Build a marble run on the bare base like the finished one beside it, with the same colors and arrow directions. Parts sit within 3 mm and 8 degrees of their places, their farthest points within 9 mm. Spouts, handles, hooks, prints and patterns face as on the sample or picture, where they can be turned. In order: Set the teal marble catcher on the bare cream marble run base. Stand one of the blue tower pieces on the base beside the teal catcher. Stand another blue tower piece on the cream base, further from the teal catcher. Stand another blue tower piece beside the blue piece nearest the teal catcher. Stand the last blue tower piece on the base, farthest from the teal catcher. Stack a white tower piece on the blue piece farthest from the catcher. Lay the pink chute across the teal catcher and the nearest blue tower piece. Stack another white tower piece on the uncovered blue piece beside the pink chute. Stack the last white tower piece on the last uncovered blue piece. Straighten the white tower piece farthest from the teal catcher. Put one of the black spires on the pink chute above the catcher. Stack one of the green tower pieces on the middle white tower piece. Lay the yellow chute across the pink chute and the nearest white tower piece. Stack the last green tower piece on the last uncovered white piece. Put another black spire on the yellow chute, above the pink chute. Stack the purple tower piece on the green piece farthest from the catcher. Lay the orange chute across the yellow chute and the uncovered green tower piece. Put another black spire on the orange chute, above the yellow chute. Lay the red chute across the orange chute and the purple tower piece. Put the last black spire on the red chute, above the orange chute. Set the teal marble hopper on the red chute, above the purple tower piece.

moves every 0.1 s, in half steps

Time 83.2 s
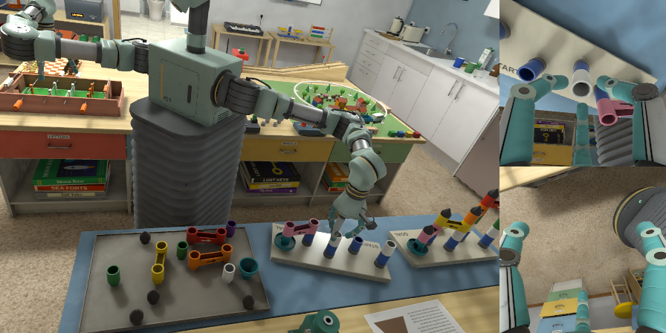C534 R324633567500600501586500449142t500418647i571541647m429541647e341587501 L598662422500600500438500422044t500530646i526485646m475485646e604608492

L453410483500506500500e502460466
L413432466500514500500e499472444
L376462452500524500500m499500500e494488417
L354486442500532500500e487500396
L347500441503538501500e480496382
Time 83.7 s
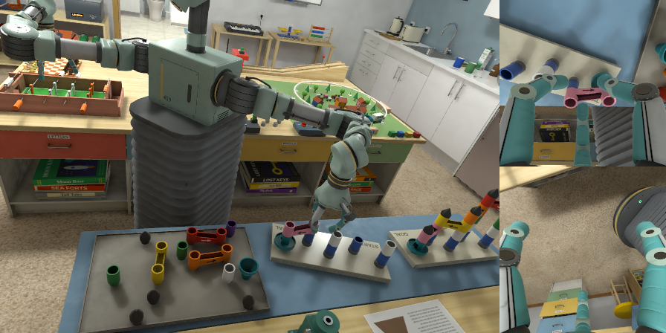C534 R324633567500600501586500449142t500418647i571541647m429541647e341587501 L577651413501600500427500432044t500530647i526485647m474485646e604603480

L349508440503542501500e470496373
L350520442501544502500
L353536445501542502500
L358552445499542503500
L361562448501538502500
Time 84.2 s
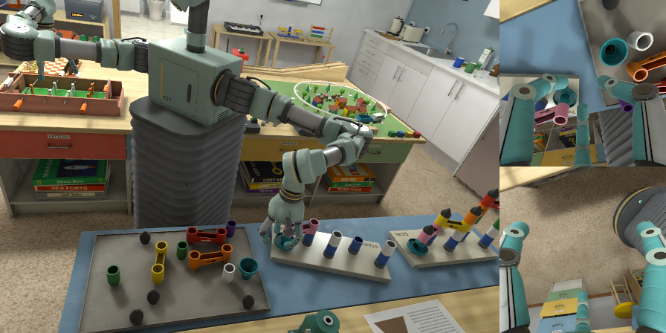C534 R324633567500600501586500449142t500418647i571541647m429541647e341587501 L545658401501600501409501458045t500530647i526485647m474485646e596600453

L365564448501534502500
L377558454500526500500
L395552461498520501500
L420540472499514503500
L443528479499510503500
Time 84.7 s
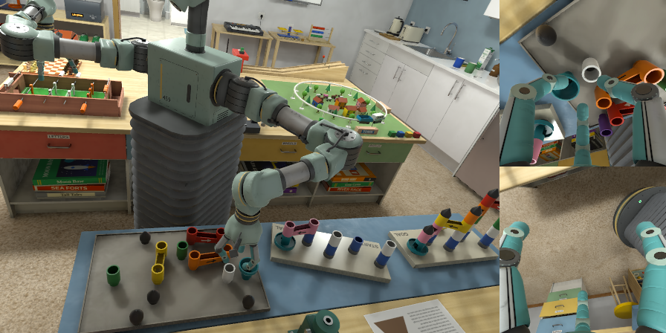C534 R324633567500600501586500449142t500418647i571541647m429541647e341587501 L522670391501600502403501474045t500530647i526485647m474485646e580596430

L467514489
hold
hold
hold
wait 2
L502516504498500501500
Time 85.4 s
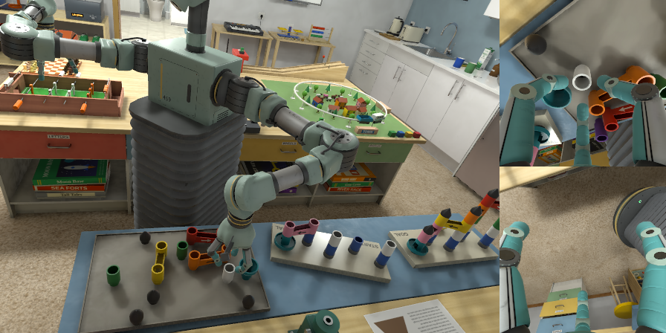C534 R324633567500600501586500449142t500418647i571541647m429541647e341587501 L519672390500600501403501475045t500530647i526485647m474485646e577596427

L502536504496500500500
L502554504
L501556502t500496500i497502500m503502500
L501542502t500488500i490506500m510506500
L501526502i490506500
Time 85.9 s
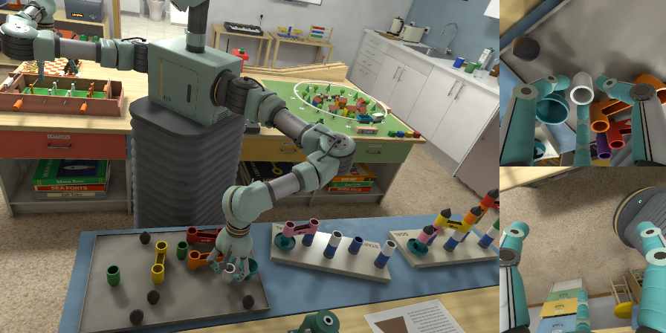C534 R324633567500600501586500449142t500418647i571541647m429541647e341587501 L519681390501600500403501475037t500526647i523487647m477486646e575599426

L501510502t500497499i496502499m503502499
Lt500492496i488507494m511506494
L501502502t500484492i479512488m520512488
L501498502t500480490i475514484m525514485
L501484502
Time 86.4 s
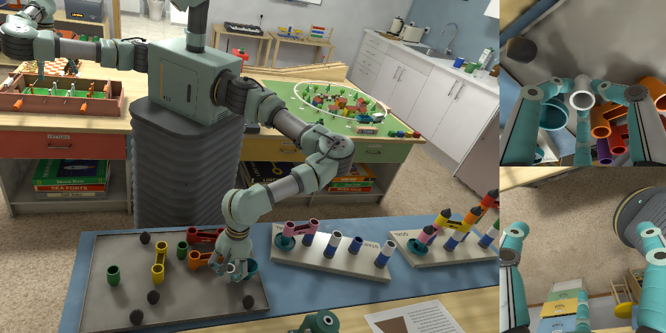C534 R324633567500600501586500449142t500418647i571541647m429541647e341587501 L519683390500600500403500475025t500520646i518490646m481490645e575599426

L501468502i476514485
L501446502
L506430504
L522410510
L546400519
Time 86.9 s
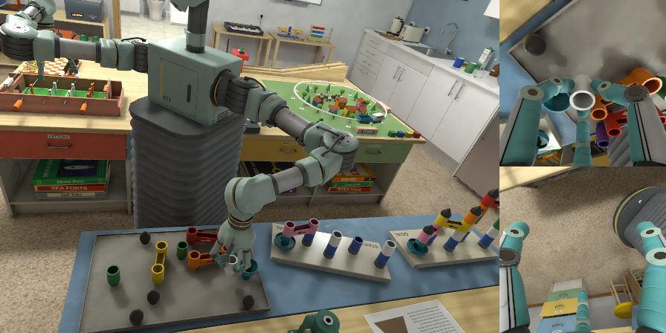C534 R324633567500600501586500449142t500418647i571541647m429541647e341587501 L520672391500600499403500475025t500520645i518490646m482490645e578597428

L584414533500498500500
L617440547500496500500
L641462556e581528619
L649468559502496499500e576534628
L649470559502496499500e562538626
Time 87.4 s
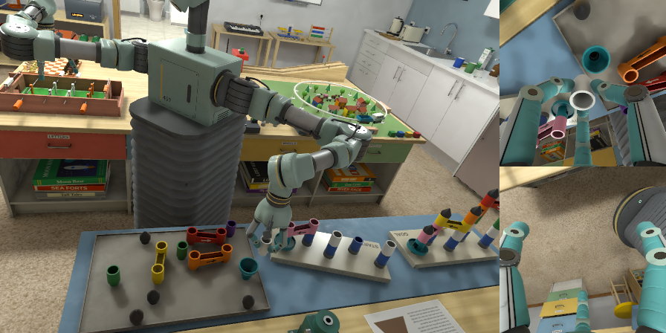C534 R324633567500600501586500449142t500418647i571541647m429541647e341587501 L544659400500600499404500474025t500520645i518490646m482490645e594600450

L649470559502494499500e551528624
L647472560500494500500
L649470559500494500500
L649472559499496498500
L649472559501494497500e519486601
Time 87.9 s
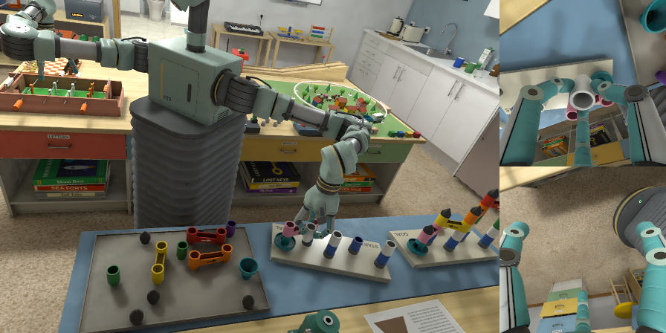C534 R324633567500600501586500449142t500418647i571541647m429541647e341587501 L575653412499600499405499470025t500520645i518490646m482490645e603603477

L649478559e513484593
L649488559501494497500e507486580
L647500560
L641514556499496498500
L620532550
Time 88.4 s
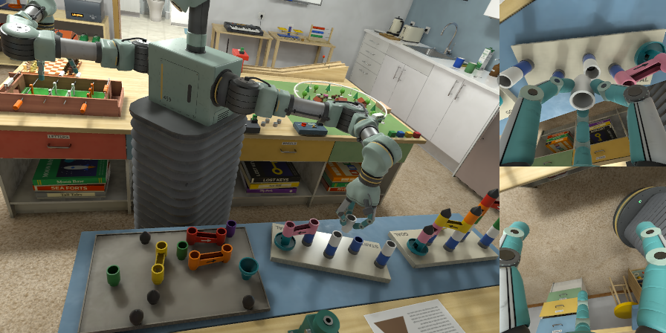C534 R324633567500600501586500449142t500418647i571541647m429541647e341587501 L606652424500600500406500466025t500520645i518490646m482490645e605600494

L597548540500498500500e499516527
L570548530e498522516
L548540520e499520507
L527522512e500512500
hold
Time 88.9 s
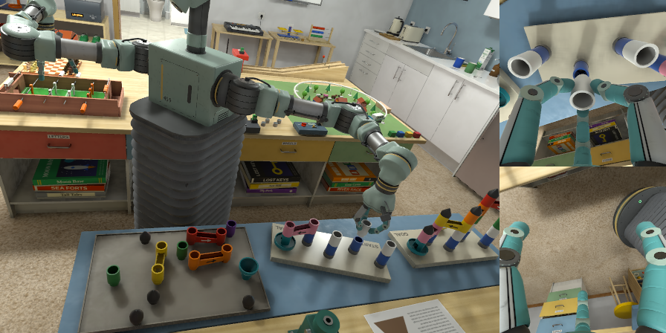C534 R324633567500600501586500449142t500418647i571541647m429541647e341587501 L622661430499600500406499465025t500520645i518490646m482490645e604603498

hold
hold
L499506503
L501518502
L501522502
L500520500
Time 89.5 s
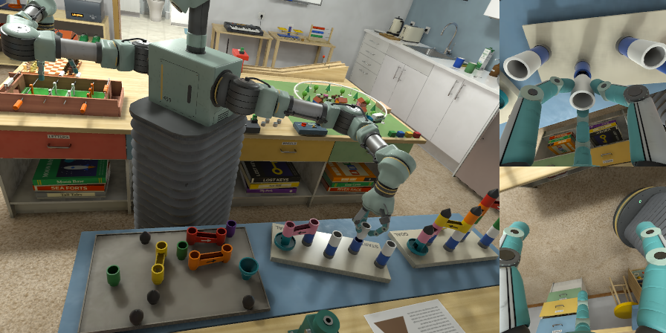C534 R324633567500600501586500449142t500418647i571541647m429541647e341587501 L622664430500600500406500465025t500520645i518490646m482490645e604604498

L498514501
L499516503
L501522502
L501530502
L501538502e497530497
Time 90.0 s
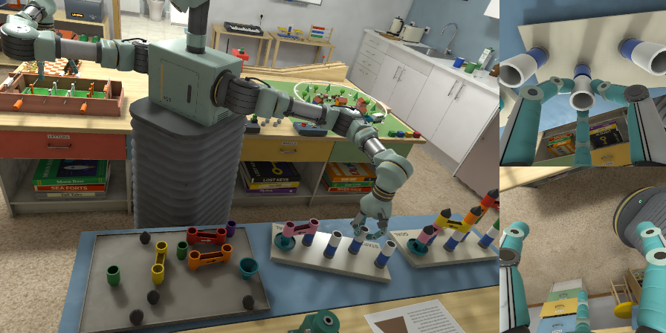C534 R324633567500600501586500449142t500418647i571541647m429541647e341587501 L622667430500600499406500465025t500520645i518490645m482490645e604606498

L501546502m523514487e497530497
L503542503e496526502
L505536502
hold
hold
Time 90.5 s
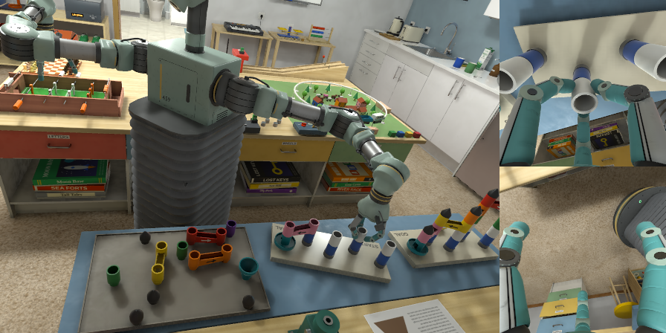C534 R323634568500600500586500449142t500418647i571541647m429541647e341587501 L622670430501600499406500465024t500520645i517491644m481491644e604609498

L503536503t500478489i474515484m527514484
L503542503t500476487i471516481m530516481
L503542503t500475486m530516480
L503534503
hold
hold
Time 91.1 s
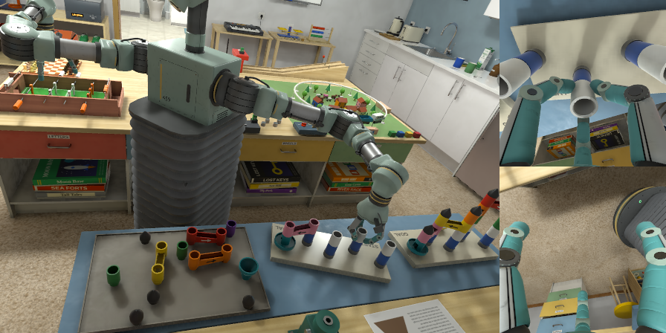C534 R323634568500600500586500449142t500418647i571541647m429541647e341587501 L622672430501600499406500466024t500519645i517490644m481490644e604610497

hold
L502518504t500482491i477513487m524513487
L501508502t500494498i491505497m509505497
L501506502t500501500i500500501m500500501
L501504502t500502500i501499500m499499500
L499502503t500503500i502499500m498499500
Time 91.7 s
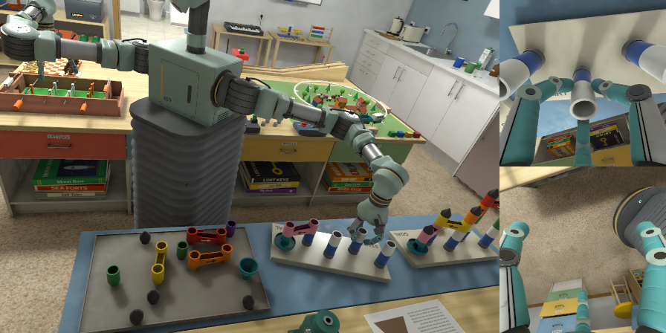C534 R324633567500600501586500449142t500418647i571541647m429541647e341587501 L622673430500600500406500465029t500522645i519489645m479489645e604609498

L499492503
L499472503
L499452503e502480504
L498438501m501501500e503472501
L498436501t500502501i502499501m500499501
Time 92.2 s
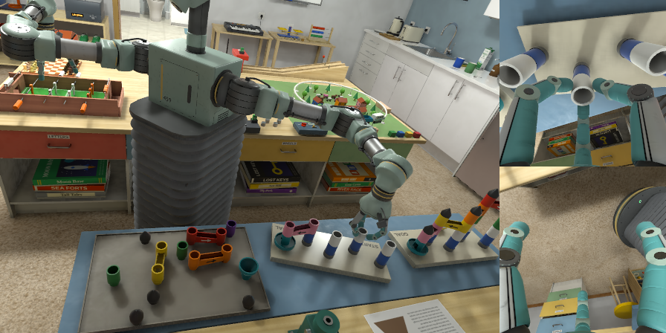C534 R324633567500600501586500449142t500418647i571541647m429541647e341587501 L621666430500600499406500465031t500523645i520488645m478489645e604606498

L499448503t500503501m499499501
L499462503t500504501i503498501m498498501
Li503498501m498498501
Lm498498501
hold
Lt500497500i497502500m503502500
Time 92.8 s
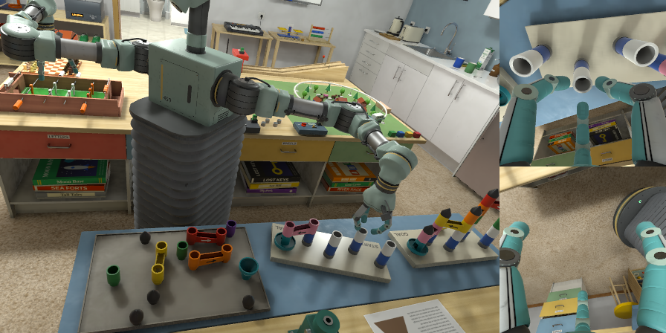C534 R324633567500600501586500449142t500418647i571541647m429541647e341587501 L621660430500600500406500465039t500527646i524486646m476486646e604602498

Lt500496500m504502500
Lt500496500i496502500m504502500
Lt500496500i496502500m504502500
Lt500496500m504502500
Lt500496500i496502500m504502500
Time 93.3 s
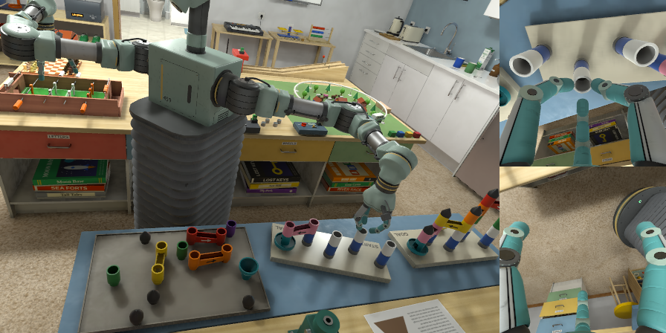C534 R324633567500600501586500449142t500418647i571541647m429541647e341587501 L621660430500600500406500465026t500521646i518489646m482489646e604602498

Lt500496500i496502500m504502500
Lt500496500i496502500m504502500
Lt500496500i496502500m504503500
Lt500496500i496502500m504503500
Lt500496500i496503500m504503500
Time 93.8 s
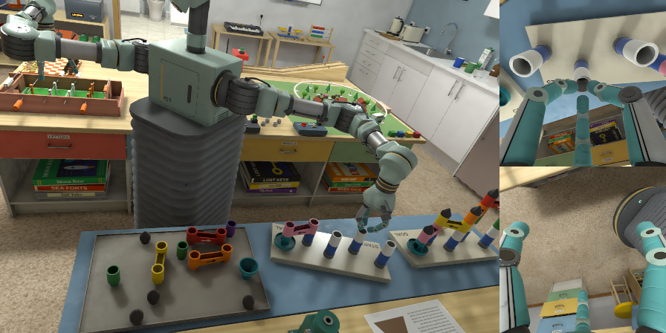C534 R324633567500600501586500449142t500418647i571541647m429541647e341587501 L621660430500600500406500465013t500515646i513492646m488493647e604602498

Lt500496500i496503500m504502500
Lt500496500i496503500m504502500
Lt500496500i496502500m504502500
Lt500496500i496502500m504503500
Lt500496500i496502500m505503500
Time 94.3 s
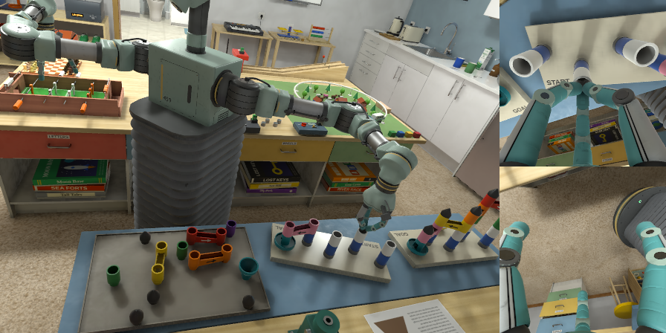C534 R324633567500600501586500449142t500418647i571541647m429541647e341587501 L621660430500600500406500465002t500509646i508495647m492496647e604602498

Lt500496500i496503500
Lt500497499i496503498m505503498
Lt500495498i494504497m507504496
L499498503i493504496
Li494503497
hold
hold
L499500503
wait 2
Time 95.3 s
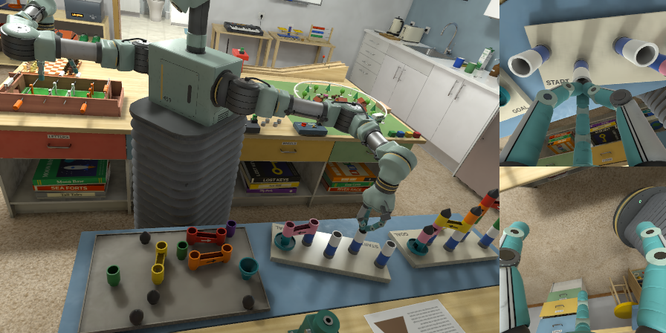C534 R324633567500600501586500449142t500418647i571541647m429541647e341587501 L621660430500600500406500465000t500508647i507496647m494497648e604602498

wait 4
L501506502t500496498
L501514502
L501520502m506503497
L503520503
L504520505
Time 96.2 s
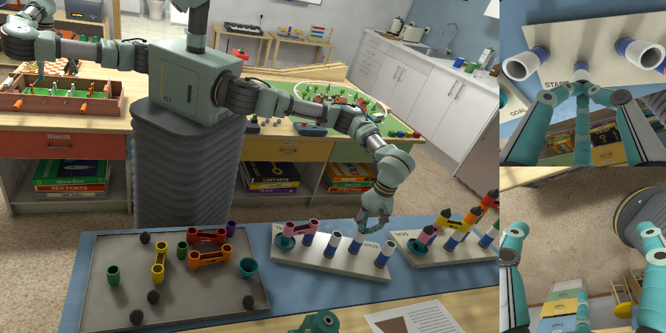C534 R324633567500600501586500449142t500418647i571541647m429541647e341587501 L621663430500600500406500465000t500507647i506497647m494497648e604604498

L507526506t500492496i490506494m511506493
L509534505t500482489i478513483m523513482e497526499
L511542504t500474482i468518471m532519470
L511540504t500474482i468518470m532519470
hold
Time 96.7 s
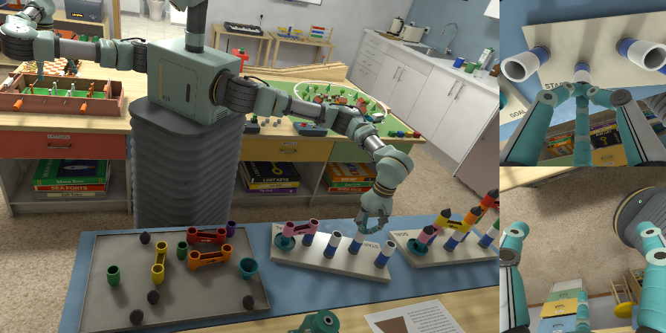C534 R323634568500600500586500449142t500418647i571541647m429541647e341587501 L622664430500600498406500466000t500505645i505497646m496497646e604606498

hold
hold
L506518504
L505500502
L503484503
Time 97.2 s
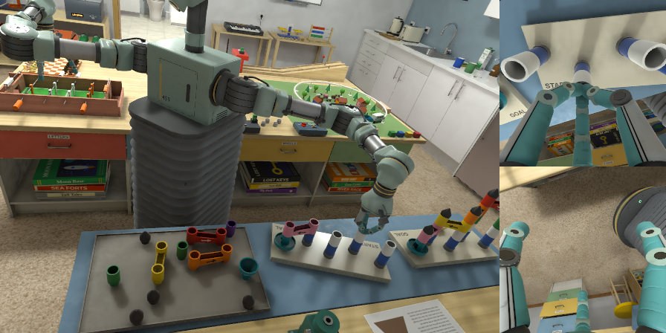C534 R323634567500600501586500449142t500418647i571541647m429541647e341587501 L622664430500600499406500465000t500505645i505497646m496497646e604605498

L505468502
L514460496
L528460485
L552472468e501484449
L570484456e501490423
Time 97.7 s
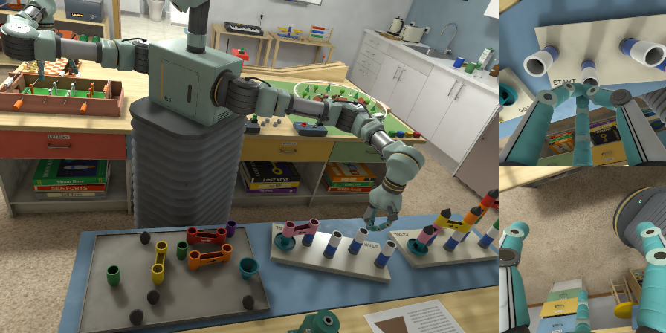C534 R324633567500600501586500449142t500418647i571541647m429541647e341587501 L626658428500600500406500465000t500506646i505497646m495497646e605600495

L577496453
L570502456
L552510470t500477484i471516474m530517473
L533512481t500483489i477512482m523513482
L516516493t500490493i485508489m516508489
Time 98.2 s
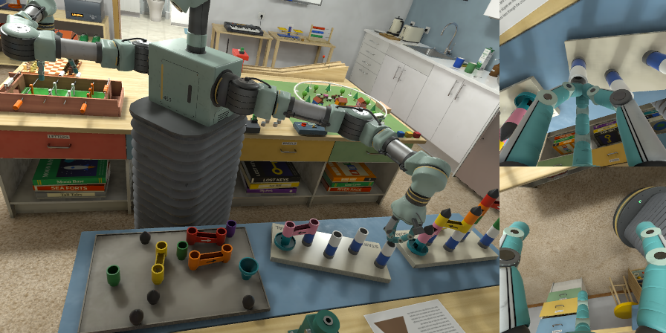C534 R324633567500600501586500449142t500418647i571541647m429541647e341587501 L640659419499600500406499465000t500506646i506497646m495497646e604599480

L505520498t500496498i493504496m507504496
L502522504t500499499i497502498m503502498
L502522504
L504524505t500498498
L504530505t500493496i491505494m509505494
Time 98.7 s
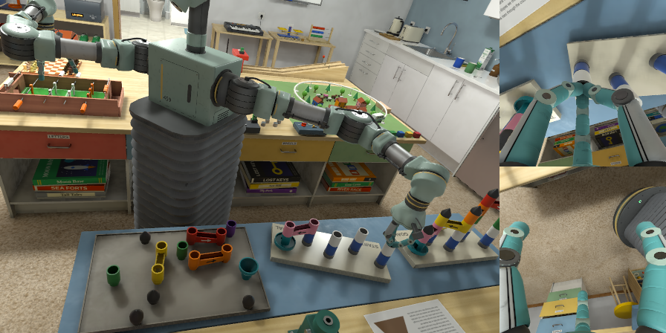C534 R324633567500600501586500449142t500418647i571541647m429541647e341587501 L641663419500600499406500465000t500507646i506497646m495497646e604601478

L507540506t500484490i479512484m521512484e498526496
L509546505t500475483i470517473m530518472
L510544502t500475483i469517473m530518472
Lt500476484m530519472
Lt500503503i500499502m499501502
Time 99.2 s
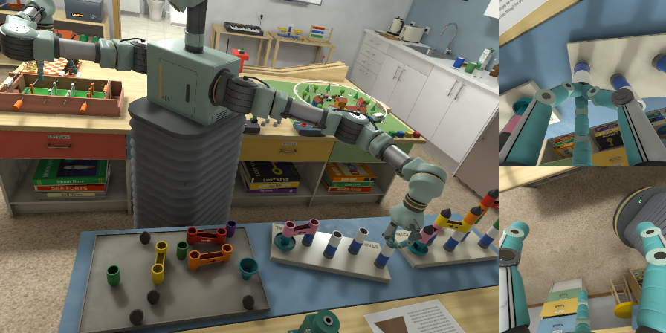C534 R323634568500600500586500449142t500418647i571541647m429541647e341587501 L641665419501600498406500466000t500505644i506497645m496496645e603603477

L508538503t500501503i499500502
Li498501502m500502502
L508536503t500500502
L506520504t500497498i492505495m507507495
L503502503t500487492i480512484m520514484
L503488503t500478484i470518472m529520472
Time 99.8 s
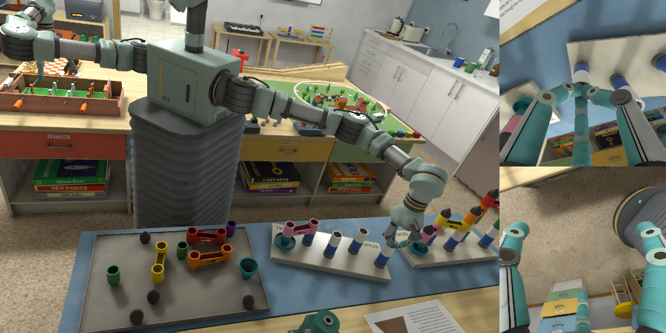C534 R324633567500600501586500449142t500418647i571541647m429541647e341587501 L641664419500600499406500466000t500505645i506497646m496495646e603602477

L496474502i469518472m530519472
L475468502t500487491i480512483m520513483
L447468504499498498500t500508499i502499496m497500496e505494531
L410478505t500518501i518489501m480490501e505506546
L380488501500496500500t500523502i520487502m479488502e504512544
